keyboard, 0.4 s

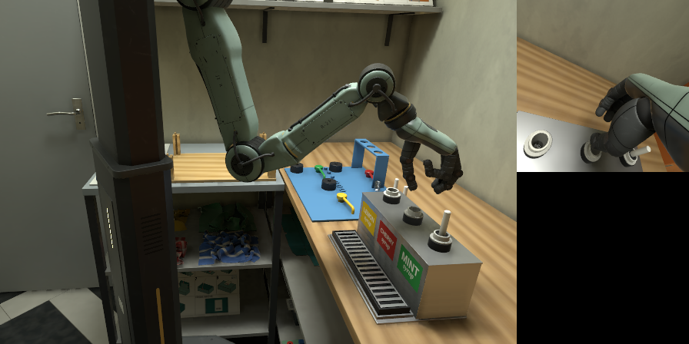R 386 312 741, 8 100 2, 98 -8 -20, 32, tips 19 31 149, 31 82 150, 8 82 150, -13 48 80. Base. Camera 533, 1 37 93, 100 -3 0

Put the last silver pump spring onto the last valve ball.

> d11 f21 w94 i1 q1
